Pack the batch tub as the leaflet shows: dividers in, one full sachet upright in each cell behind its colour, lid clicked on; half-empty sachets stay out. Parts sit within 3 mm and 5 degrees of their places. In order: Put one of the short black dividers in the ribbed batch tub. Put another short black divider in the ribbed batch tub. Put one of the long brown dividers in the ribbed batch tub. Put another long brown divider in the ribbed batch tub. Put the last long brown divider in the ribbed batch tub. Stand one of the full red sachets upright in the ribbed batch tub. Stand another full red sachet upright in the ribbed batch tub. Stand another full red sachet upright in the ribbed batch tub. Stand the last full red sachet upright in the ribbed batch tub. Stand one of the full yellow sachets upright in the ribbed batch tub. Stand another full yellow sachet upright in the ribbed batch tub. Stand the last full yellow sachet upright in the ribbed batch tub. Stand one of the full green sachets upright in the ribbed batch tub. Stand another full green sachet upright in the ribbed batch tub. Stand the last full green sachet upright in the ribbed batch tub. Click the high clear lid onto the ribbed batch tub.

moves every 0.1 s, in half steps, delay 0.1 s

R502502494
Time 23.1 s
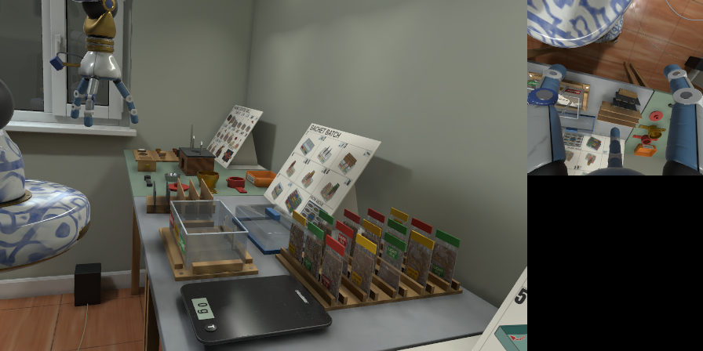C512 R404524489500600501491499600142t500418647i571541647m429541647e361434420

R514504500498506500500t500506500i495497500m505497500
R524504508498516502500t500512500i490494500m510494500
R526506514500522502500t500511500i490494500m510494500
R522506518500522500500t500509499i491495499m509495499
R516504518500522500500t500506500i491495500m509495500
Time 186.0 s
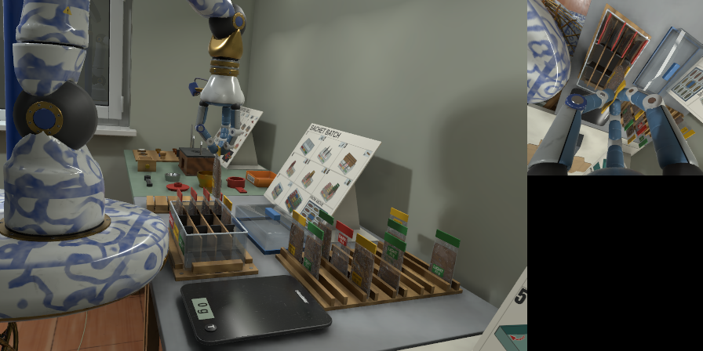C512 R479531460500600500594500535005t500490646i510506646m491505646e423432403

hold
hold
hold
R496500492
hold
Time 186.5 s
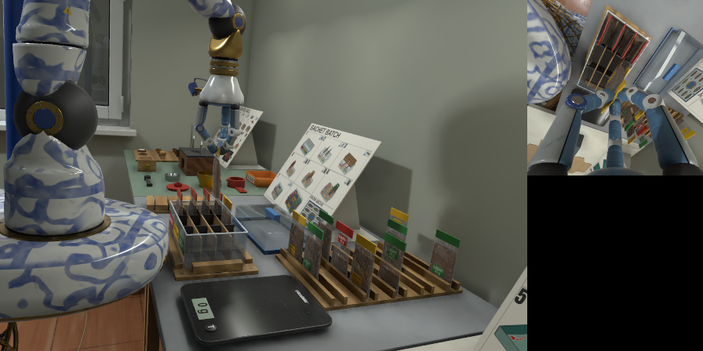C512 R479531460500600500594500535005t500490646i510506646m491505646e423432403

hold
hold
hold
hold
hold
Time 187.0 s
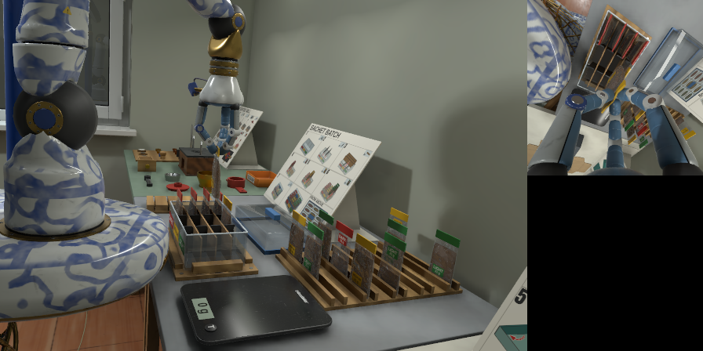C512 R479531460500600500594500535005t500490646i510506646m491505646e423432403

R496508494500496500500
R494518494500492500500
R494530494500490500500
R494538494500490500500
R494542494500492500500
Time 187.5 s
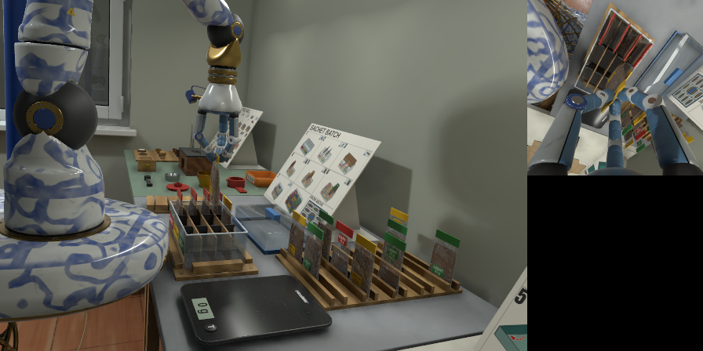C512 R478538460500600500591500541005t500490646i510506646m491505646e427432404

R494542494500492500500
R494542494
R496538496
R496522496
R496506494
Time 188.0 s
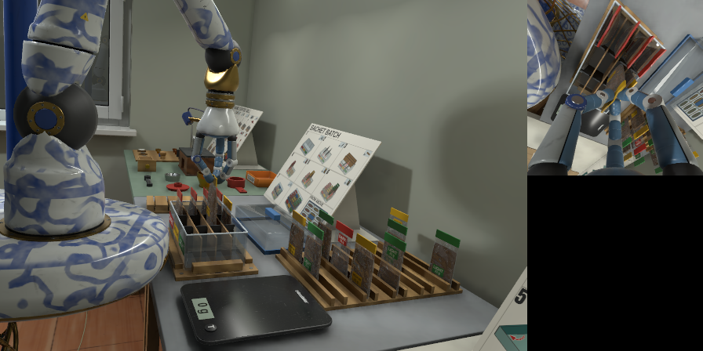C512 R478548460499600499590501545005t500490646i510506646m491505646e435434406

hold
hold
hold
hold
hold
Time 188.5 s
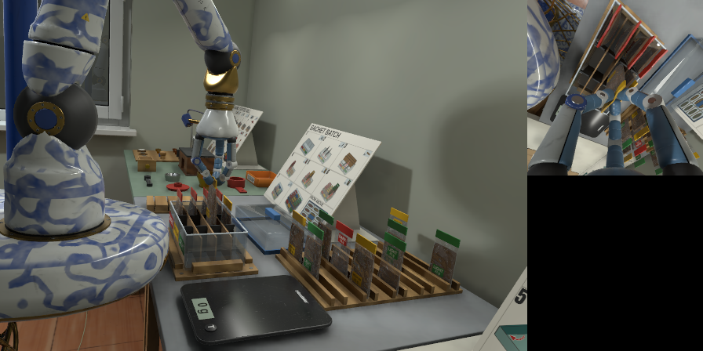C512 R478548460500600500590500544005t500490646i510506646m491505646e434434406

R498500494
R498512494
R500526496
R500538496
R498542494
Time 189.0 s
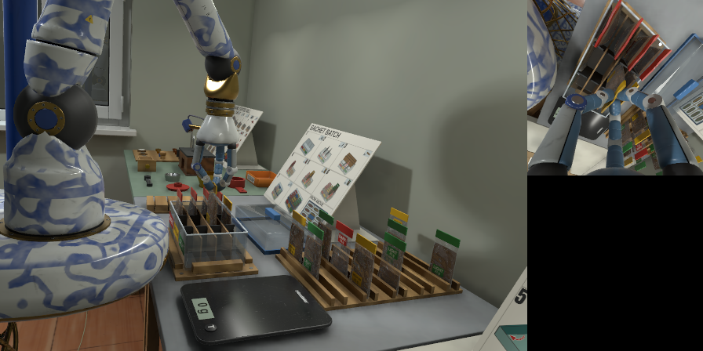C512 R478554460500600499590501544005t500490646i510506646m491505646e440435407

R498538494
R500528496
R498516496
R496506496
Rt500498500i501501500m499501500
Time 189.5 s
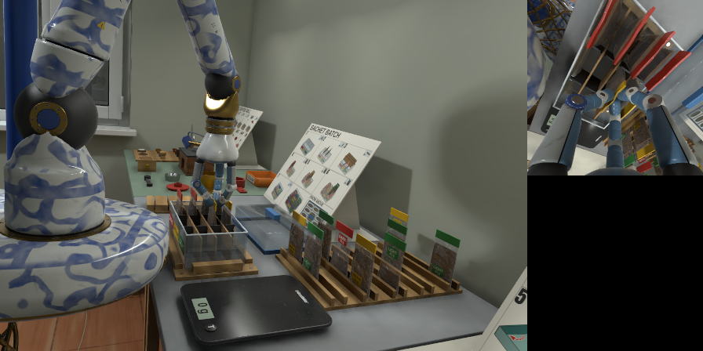C512 R478561460500600499590500545005t500490646i510506646m491505646e446437409

Rt500496500i503502500m497502500
Rt500494500i504502500m495503500
hold
Rm497502501
R498496496t500497501i503502501m497502501
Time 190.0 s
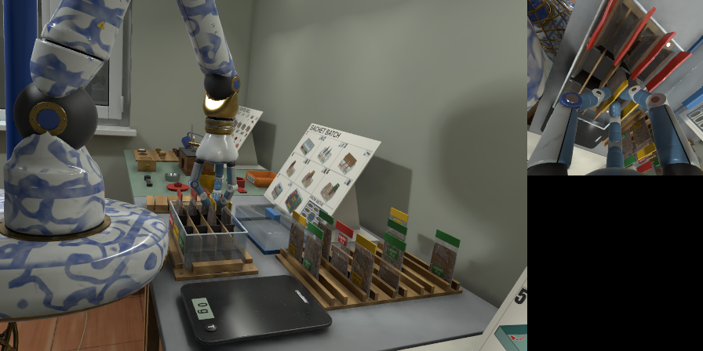C512 R478561460500600500590500545015t500484646i513508646m486508646e446437409

R498482496i503502500
R498470496502502500500m498501500
R498466494502512500500t500499500
R500468494502518500500
R500480494500512500500
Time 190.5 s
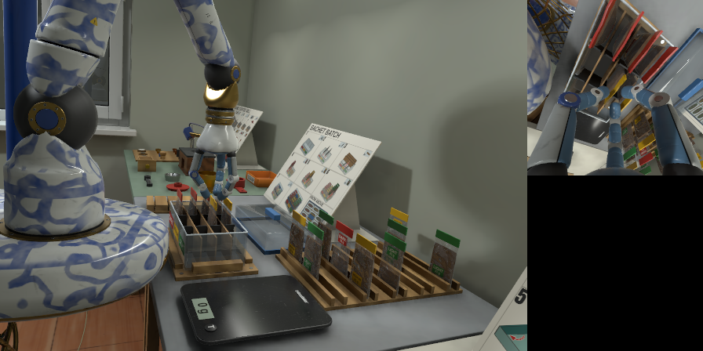C512 R479554460500600500593500537021t500481647i516510646m484509647e439435407

R498492496500504500500
hold
hold
R504480490
R518466484
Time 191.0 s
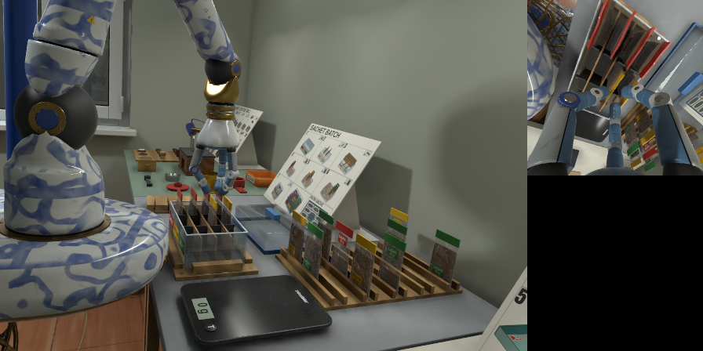C512 R479552459500600500593500535021t500481647i516510646m484509647e437434406

R544476473
R571494461
R585506453
R587508453e592526499
R587508453
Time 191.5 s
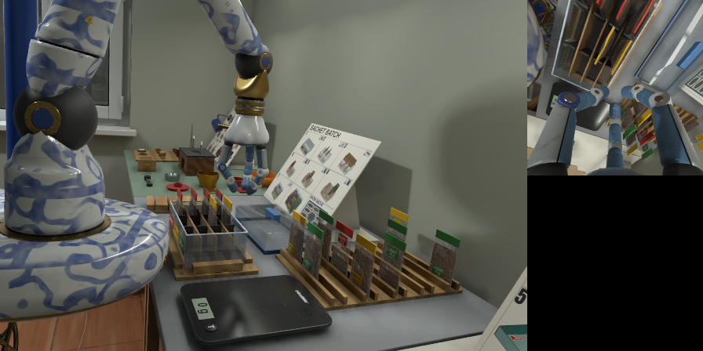C512 R498550450500600500593500536021t500481647i516510646m484509647e446436403

R589508451
R589510451
R587510453
R587508453
R589508453
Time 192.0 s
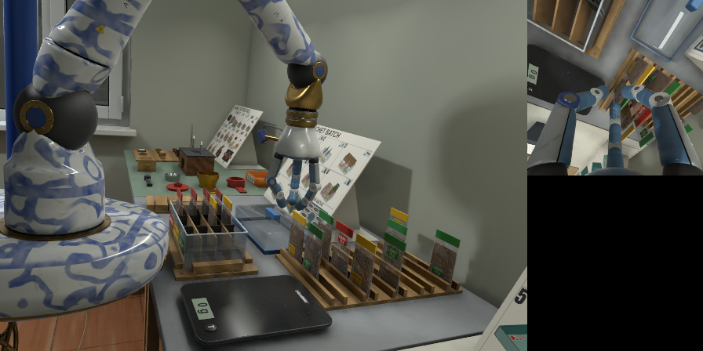C512 R523552438499600500593501536021t500481647i516510646m484509647e462443399

R589510453
R587510453
R585510455
R579508459
R562508465
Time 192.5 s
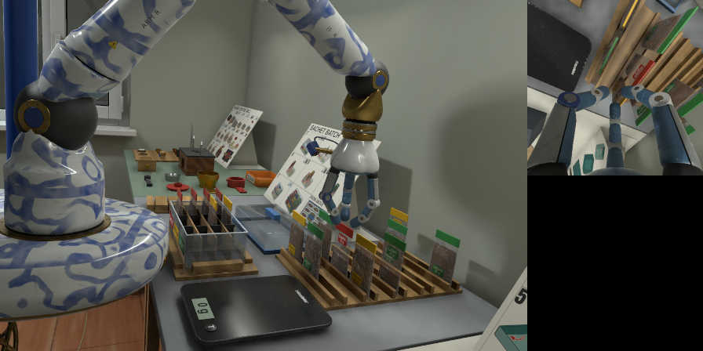C512 R547554426499600500593501536021t500481647i516510646m484509647e477454395

R542506475
R520502486
hold
R498500498
hold
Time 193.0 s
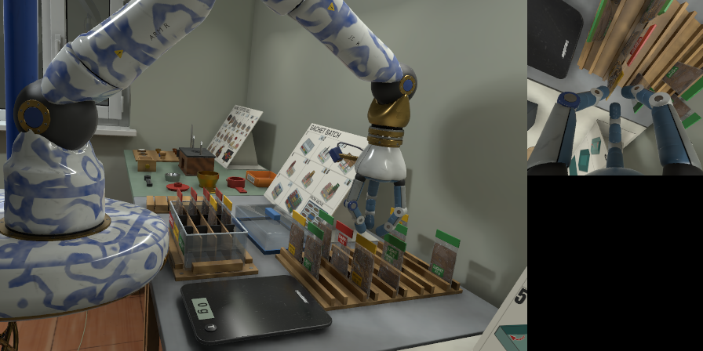C512 R554555423500600500593500536021t500481647i516510646m484509647e481457394

R498504498
R498518498502502500500
R498534498
R496540498
R496536498500500498500
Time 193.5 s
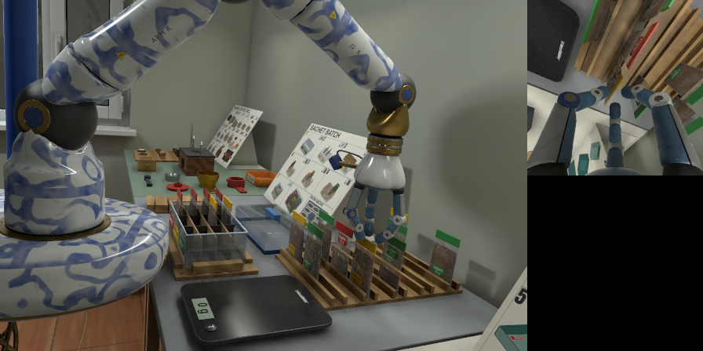C512 R554561423500600501594500535021t500481647i516510646m484509647e483459394

R496522496
R498508496
hold
Rt500503500i498499500m502499500
Rt500505500i496498500m504498500
Rt500505500m504498500
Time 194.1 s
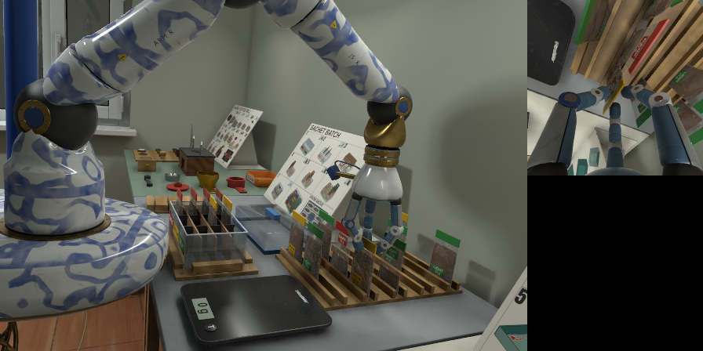C512 R554564423500600500594500535018t500484647i515509646m485508647e484460394

Rt500505500i496498500m505497500
Rt500501499i499499499m502499499
Rt500503499i497498499m503498499
Rm503498499
hold
hold
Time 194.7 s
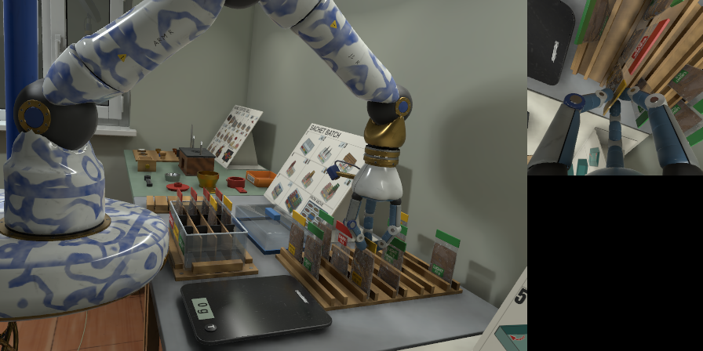C512 R554564423500600500594499535006t500489646i510506646m490505646e484460394

Rt500501500i499499500
hold
hold
R498494498t500502499
R498484498i499499499m501499499
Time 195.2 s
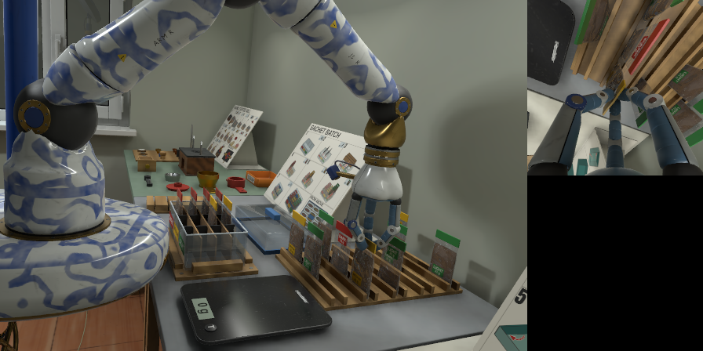C512 R554564423500600500594500535005t500489646i510506646m491505646e484460394

R496466496
R496448496e502502514
R496430496
R496418498
R490416500
